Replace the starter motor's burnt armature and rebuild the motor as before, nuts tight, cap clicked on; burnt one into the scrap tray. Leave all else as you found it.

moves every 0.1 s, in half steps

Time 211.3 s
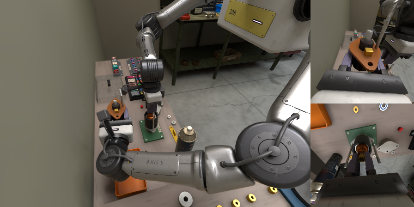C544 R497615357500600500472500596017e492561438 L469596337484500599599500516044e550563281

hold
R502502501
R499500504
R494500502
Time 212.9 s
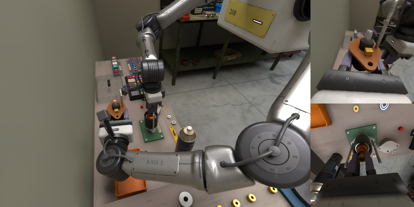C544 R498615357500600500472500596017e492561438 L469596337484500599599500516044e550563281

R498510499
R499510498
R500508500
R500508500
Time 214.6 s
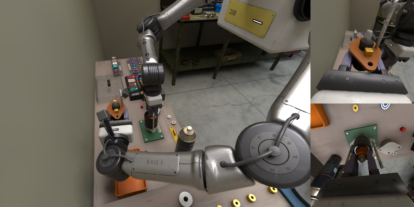C544 R498618357500600500472500596026e493562438 L469596337484500599599500516044e550563281

R500496500
R500476500
R500450500
R499422498e477462500
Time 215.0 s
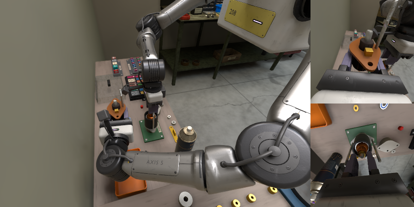C544 R498613357500600500472500596026e492560439 L469596337484500599599500516044e550563281

R498404499e473452499
R498394501
R498394501500500500493
R494396493
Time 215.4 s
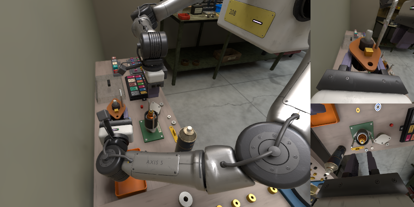C544 R498590357499600499472500596026e486550438 L469596337484500599599500516044e550563281

R483400484
R463414465
R444432447
R435440439
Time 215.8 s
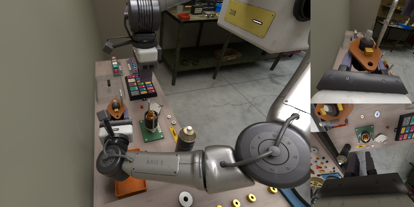C544 R490571350500600500472500596019e484539430 L469596337484500599599500516044e550563281

R433444438e502444441
R435448439500500500500e506444440
R441460444e511454443
R455494459
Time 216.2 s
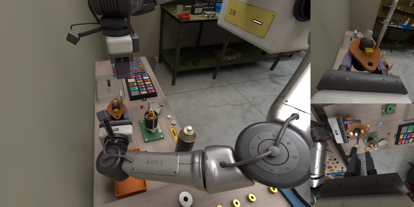C544 R476560337500600500472500596019e485528417 L469597337484500599599500516044e550563281

R472528475
R486554487
R495562495
R500556500
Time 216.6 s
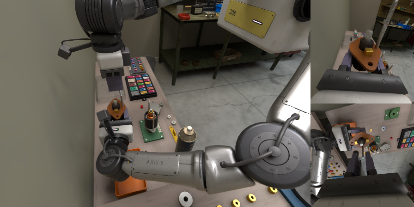C544 R473569333500600500472500596019e487531413 L469596337484500599599500516044e550563281

R500544500
R498538501
R498534501
R500520500
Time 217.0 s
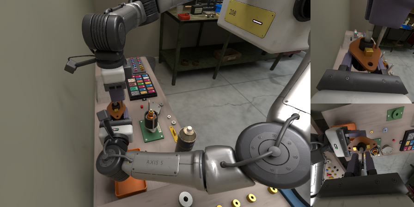C544 R472578334500600500472500596019e489536414 L469596337484500599599500516044e550563281

hold
hold
hold
R502500499500500500481
hold
